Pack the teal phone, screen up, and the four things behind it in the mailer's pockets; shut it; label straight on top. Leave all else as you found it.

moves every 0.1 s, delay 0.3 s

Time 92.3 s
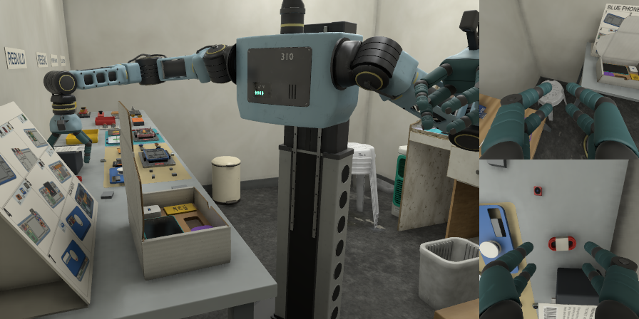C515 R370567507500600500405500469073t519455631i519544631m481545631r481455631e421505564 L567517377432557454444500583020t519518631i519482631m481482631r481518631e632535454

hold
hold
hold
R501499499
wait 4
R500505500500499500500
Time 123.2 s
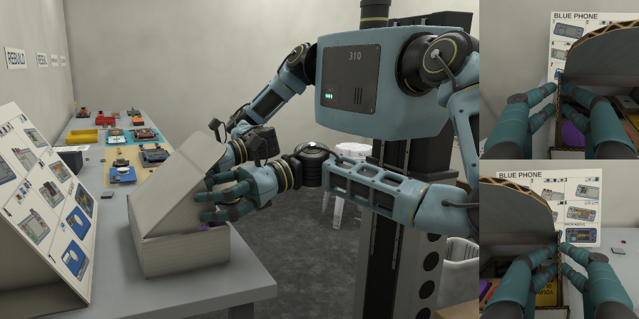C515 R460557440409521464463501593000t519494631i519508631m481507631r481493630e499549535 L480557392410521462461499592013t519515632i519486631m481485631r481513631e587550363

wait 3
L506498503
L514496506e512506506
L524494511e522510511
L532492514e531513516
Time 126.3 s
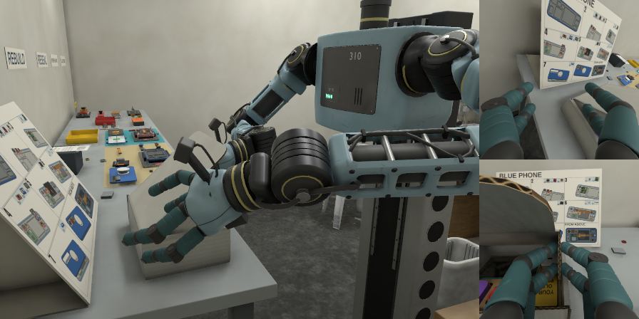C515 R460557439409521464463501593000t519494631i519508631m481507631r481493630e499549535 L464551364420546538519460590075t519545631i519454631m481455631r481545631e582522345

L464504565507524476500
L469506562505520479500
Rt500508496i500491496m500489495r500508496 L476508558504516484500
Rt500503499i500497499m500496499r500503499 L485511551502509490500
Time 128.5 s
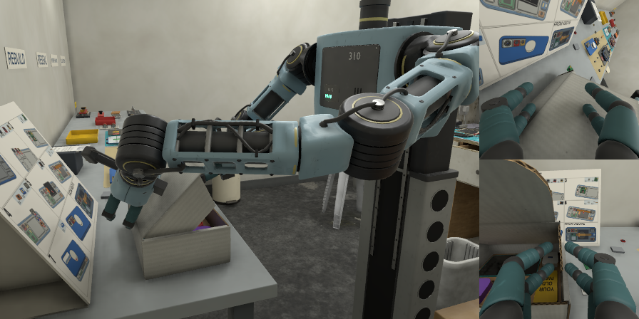C515 R464557441409521463463502593016t519483631i519516631m481516631r481484631e502551536 L446560407467561572532435569075t519545631i519454631m481455631r481546631e540523368

R497494522502490498500t500505500i500494500m500495500r500505500e510488539
R478495527504483496500t500505500i500494500m500495500r500505500e504469557
R463495534505476495500t500505500i500494500m500495500r500505500e500448572
R453494540506470493500t500505500m500495500r500505500e499427577
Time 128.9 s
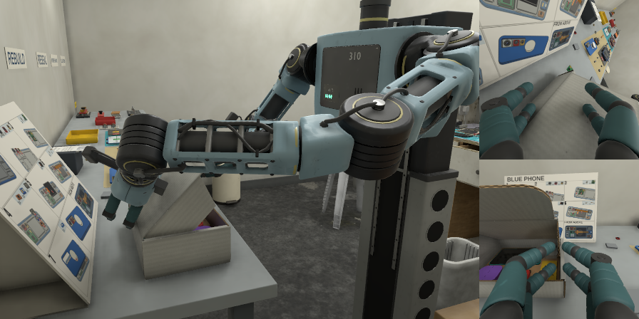C515 R470555446411523460459501591006t519488631i519510631m481512631r481489631e509553543 L446560407467561572532436569075t519545631i519454631m481455631r481546631e540523368

R456490537508468492500t500505500m500495500r500505500e496418567 Lr500499500
R465484530509469492500t500503499i500495498m500497499r500503499
R477478519511471492500t500504498i500492497m500494498r500506498
R486473511514472492500t500504498
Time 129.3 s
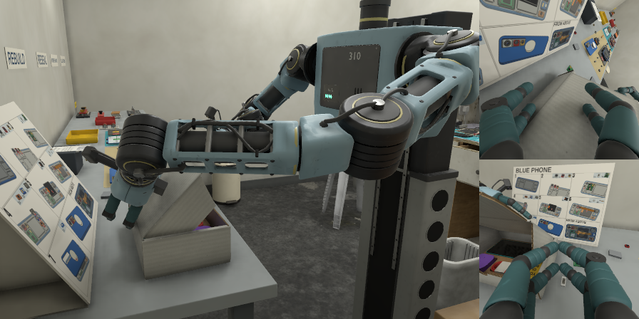C515 R456554457431534436432498573000t519493632i519507632m481507631r481493631e509535565 L446560407467561572532436570075t519545631i519454631m481455631r481546631e540523368

R491469506517472491500
R494466502519470491500 Lr500499500
R499464498521467490500
R505465493521465491500i500494497
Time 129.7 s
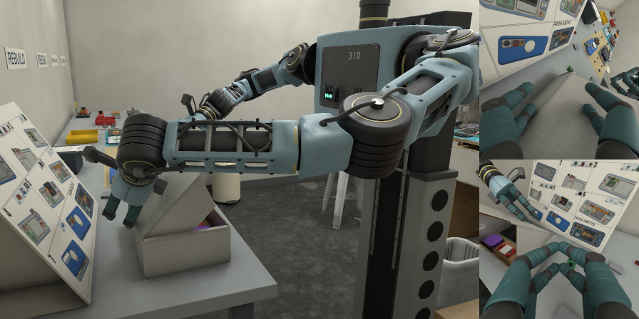C515 R451549461452548427415495552000t519493631i519506632m481507631r481494631e505515572 L445560407467561572532436570075t519545631i519454631m481455631r481546631e540523368

R514466488523467494500
R524469481526472502500t500504498
R534473474529479510500t500503498 Lr500499500
R543478467531485520500i500495497
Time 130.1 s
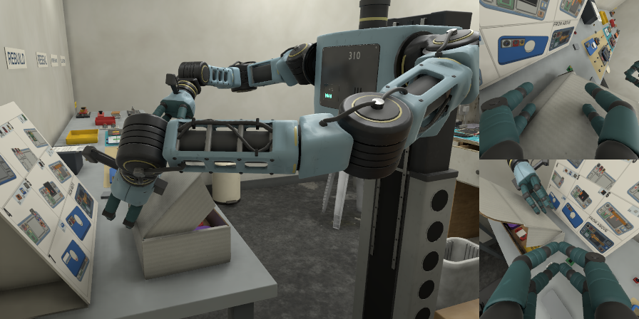C515 R451539460481568429402495521000t519493631i519506632m481507631r481494631e497512566 L445560407467562572532436570075t519545631i519454631m481455631r481546631e540523368

R549481463532490526500
R552481460532493530500m500495498r500505498e461472421
R551482459530494532500t500503499e467465412
R547486457525495534500m500496498r500504498e478462408 Le498498500
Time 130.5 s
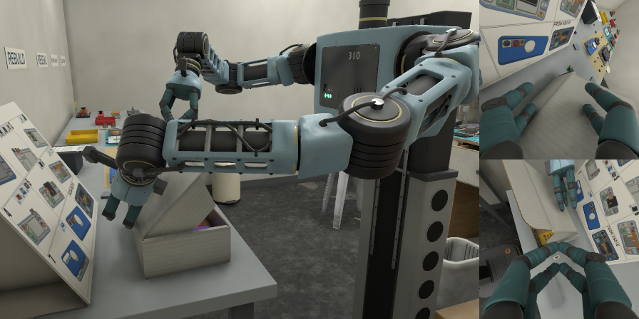C515 R465532450479586454404474495000t519493631i519506631m481507631r481494631e485510550 L445560407467562572532436570075t519545631i519454631m481455631r481546631e540523368

R542492454518495534500e490458411
R536498450510495534500e500462417 Lr500498500
R529504450503495531500t500502499
R522506456499495526500i500496498m500496498r500504498
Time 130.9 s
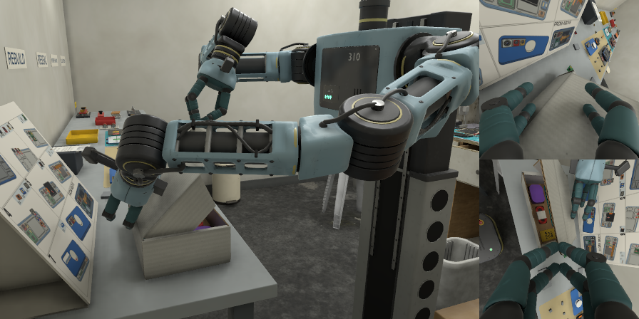C515 R477528439454585473416449481000t519493631i519506631m481507631r481494631e476500523 L445560407467561572532435570075t519545631i519454631m481455631r481546631e540523368

R515506466497496519500
R509504480497497512500 Lr500497500
hold
R503501497499499502500
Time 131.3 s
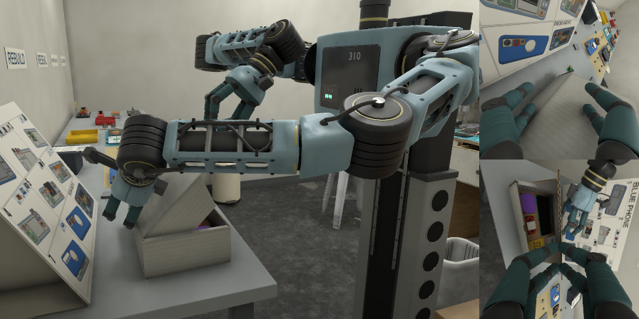C515 R484529424432568473437427476000t519493631i519506631m481507631r481494631e478492502 L446560407467561572532435570075t519545631i519454631m481455631r481546631e540522368

R502500500
hold
hold
hold
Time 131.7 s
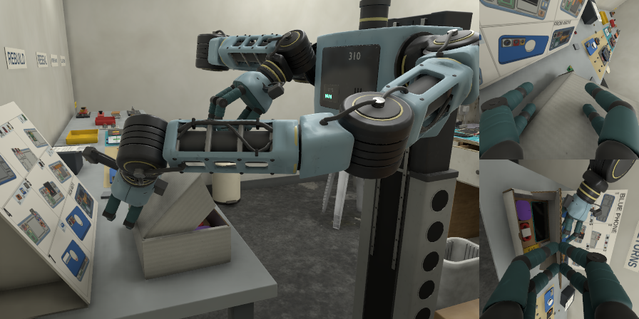C515 R485529422429564471441423476000t519493631i519506631m481507631r481494631e479492499 L446560407467561572532436570075t519545631i519454631m481455631r481546631e540522368

hold
Rr500503498 Lr500497501
R500500500t500502499m500497498
Lr500496501
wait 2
R498500500 Lr500496500
R495501499
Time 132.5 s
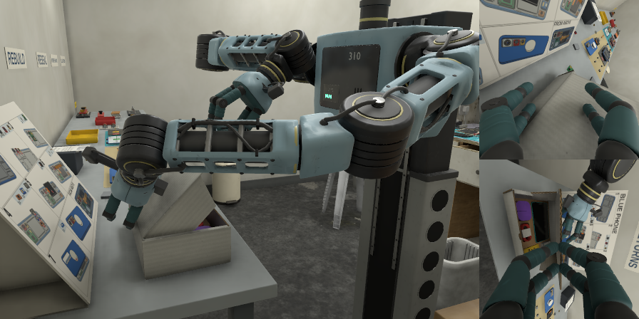C515 R485529421429564471441423476000t519493631i519506631m481507630r481494630e479493499 L446560407467561572532435570075t519545631i519454631m481455631r481546631e540522368

R492503498i500497498
R490505497
R491506497
R493507497i500495498
R494508498t500503499i500493498m500494498r500506498
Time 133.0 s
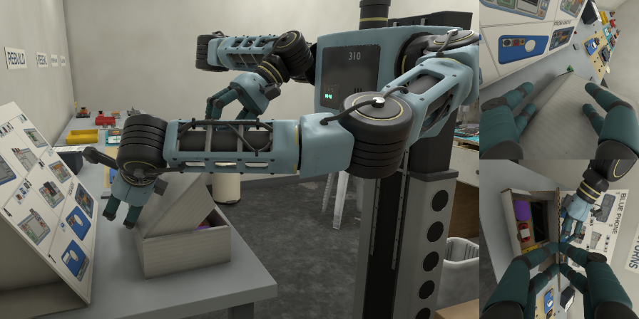C515 R482530421429564471441423476000t519493631i519506631m481507630r481494630e479493500 L446560407467561572532435570075t519545631i519454631m481455631r481546631e540522368

Rt500504499i500492498
R497511500m500493498r500506498
R500513502500500501500i500492497r500507498 L500502499r500500499
R504518503500500502500 Lr500501500
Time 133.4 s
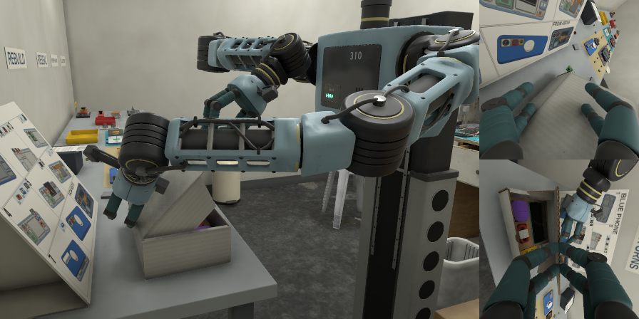C515 R482531420429564470441423476000t519494630i519504630m481505630r481495630e479494500 L446560407467561572531436570075t519545631i519454631m481454631r481543631e540522368

R505522503499500503500t500505499i500491497e501505496
R505526503499500503500t500504499i500492497r500506498e502508494
R503528502499500503500t500505498i500491497 Lr500502500
R500530501500500503500 Lm500502500
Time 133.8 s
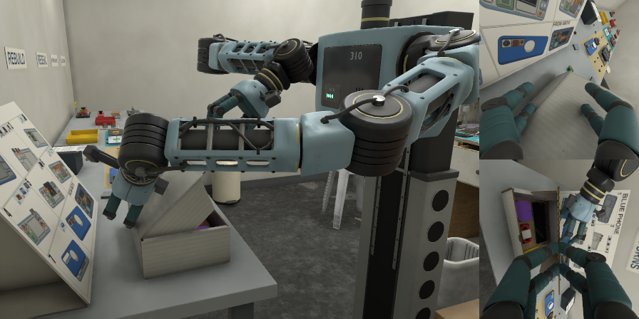C515 R484534421428562470442422477000t519495630i519504630m481505630r481495630e479495499 L446560407467562572532436570075t519545631i519454631m481454631r481543631e540522368

R498530500500500503500 Lr500503500
R495529498499501503500 Lm500503500
R493526498499501504500r500509497 Lr500503500
R492523497r500510496 Lm500502500
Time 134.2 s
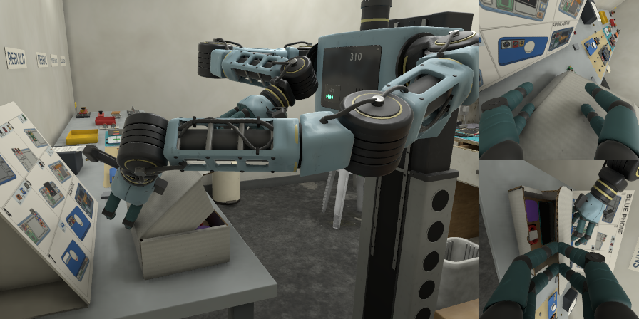C515 R486542422426560469445420477000t519493631i519503630m481504630r481494631e479498498 L445560407467561572532436570075t519545631i519454631m481453631r481544631e540522368

R491519497499500503500m500498499r500511495
R492515497m500496498r500510495 Lr500502500
R493512498
R495510499r500510496
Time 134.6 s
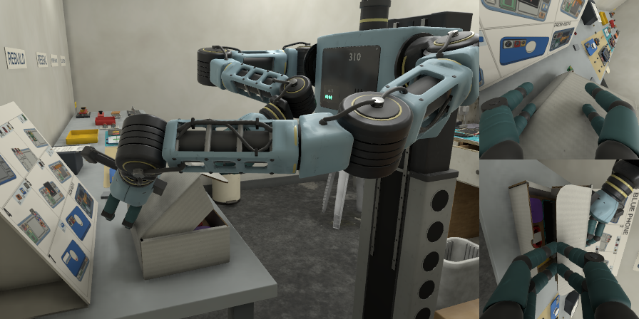C515 R484549421424557469447418478000t519493631i519502630m481503629r481493632e480502497 L445560407467561572532435570075t519545631i519454631m481455631r481546631e540522368

R496509499e500501500
R496509499t500503498i500498498m500499499r500505497e500502500
R497510500t500495499i500509500m500509501r500495499e501501498
R497511500t500489499i500516500m500515501r500488499 L501500501499501501500
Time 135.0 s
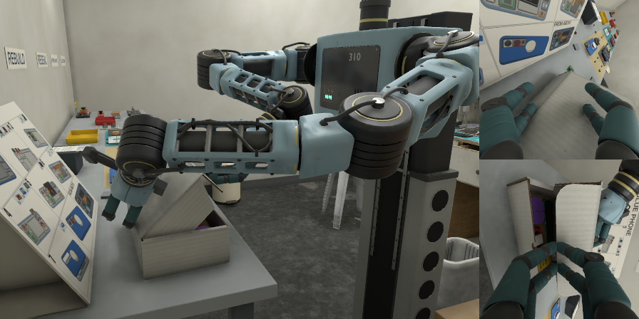C515 R482553420424556468448417479000t519492632i519503631m481504630r481492632e480503497 L446560407467561572532436570075t519545631i519454631m481455631r481546631e540522368

R498512500t500489500i500516501m500515501r500488500 L502500501m500499500
R498513500i500515501m500515501 L502500501499501501500
R499514500i500512501m500512501 L502500501499502502500r500500501
R500516501i500510501m500510501 L503501501498503504500
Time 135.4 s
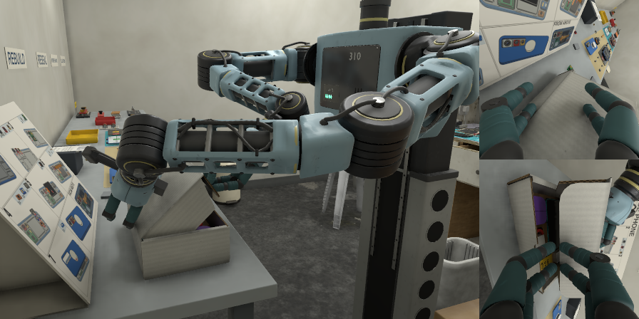C515 R481556420423556468448417479013t519483631i519513630m481513630r481484631e480504496 L446560407467562572533436570075t519545631i519454631m481455631r481547631e540522368

R502518502m500508501 L504501501498504505500
R504520502i500505501m500505501 L506501502497506507500r500499500
R504520503m500503502 L506501502496507508500
R504519502i500501501 L506501501496507509500
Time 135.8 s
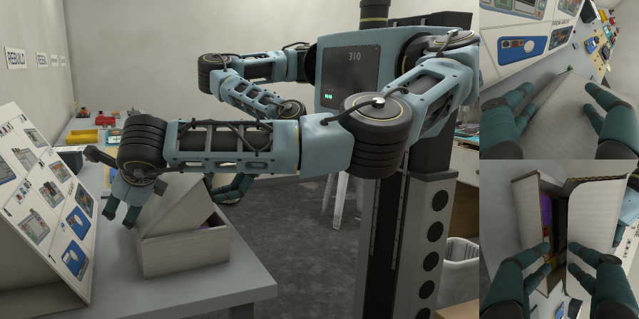C515 R481561420423556468448417479026t519480631i519523630m481523630r481480631e480507496 L446560407467562572536438570075t519545631i519454631m481455631r481547632e541523367

R502516502i500499501m500500501 L506501501496507508500
R502513501i500496500m500499501 L505502501496507508500
R501510501i500496500m500498501 L505502501496507508500r500499500
R501506501i500496500m500498500 L506502501496507508500r500498499
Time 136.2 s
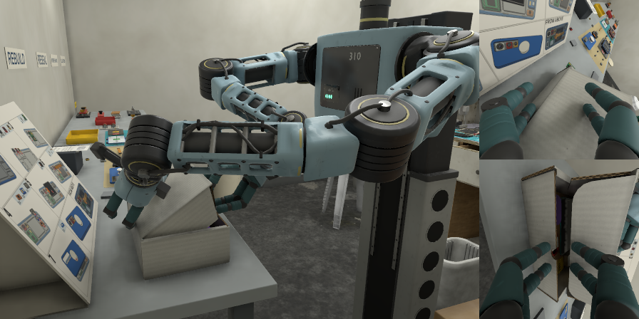C515 R483566421423556468448417479029t519480631i519525631m481525632r481480631e481510495 L448561407467562572546444569075t519545631i519454631m481455631r481546631e542524366

R502503502m500499500 L506502501496508509500
R502500502e500497499 L506502501496508508500
Rm500501501 L506503501496507507500
Ri500501500m500502501 L505502501497505505500
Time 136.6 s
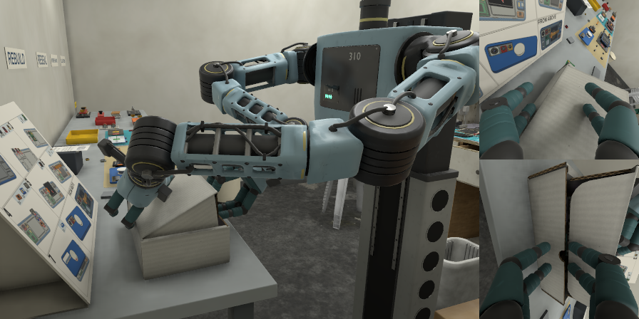C515 R483569421423556468448417479024t519480631i519520631m481520631r481480631e481512495 L449561407467562572555451568075t519545631i519454631m481455631r481546631e544524365

R501499500
Ri500502500 Lr500498501
Ri500503500m500504501
Rm500505501
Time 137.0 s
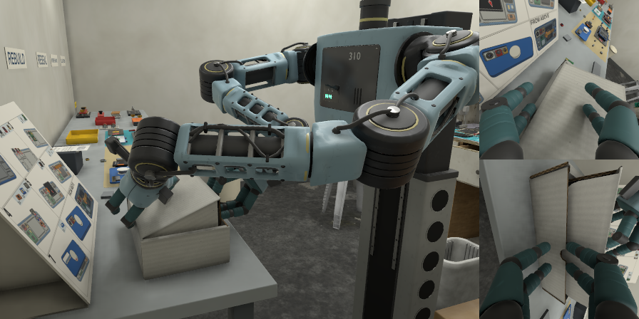C515 R483569421424556468448417479022t519480631i519518631m481518631r481480631e481511494 L450561408468562572561456566075t519545631i519454631m481455631r481546630e544525365

Ri500504501m500506501
hold
Ri500504501m500506501
Rm500506501
Ri500504501m500507501
hold
Ri500505502
R501498501t500504500i500499501m500500501r500504500 L501501500
R507495504t500503499i500496499m500496499r500506498 L497496498
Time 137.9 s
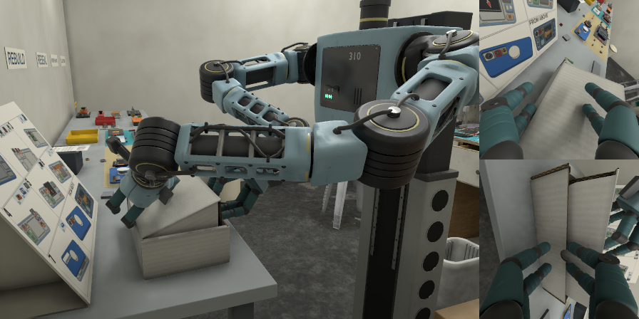C515 R484569421424556468448417479023t519480631i519519631m481519631r481480631e481511494 L450561408468562572562456565075t519545631i519454631m481455631r481545631e544525365

R513491507500500499500t500507498i500491497m500490497r500511496 L494490495t500495500i500505500m500506500r500493500
R515487512500499495500t500508497i500487496m500487496r500514495 L495481489t500489500i500511500m500512500r500488500
R512484516500498490500i500489496 L500475484t500489500i500511500m500512500r500488500
R503482523501497481500t500496501i500504502m500505502r500495502 L508473479498501502500t500489500i500511500m500512500r500488500
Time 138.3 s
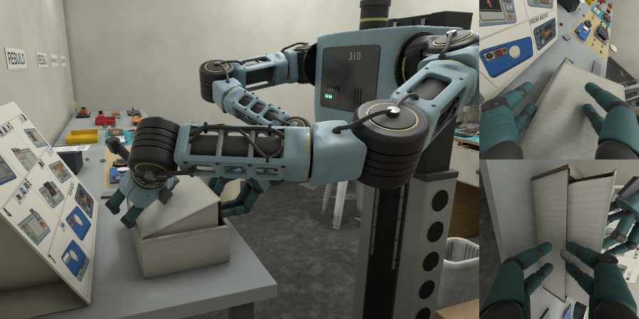C515 R486567422424557468448418479013t519485630i519514629m481514629r481487629e481511494 L449560406468562572562456565071t519543631i519456631m481457631r481542631e544524365

R495479528501495472500t500495503m500508504r500491504e485480564 L515474475497503502500t500488500i500512500m500512500r500488500
R488477533502494465500 L524479470493506504500t500488500i500512500m500512500r500488500
R485474536501493460500r500495502 L532484465488510506500t500487500i500513500m500512500r500488500
R484472538501492457500m500501500 L540489461484514509500t500494500i500513500m500511500r500489500
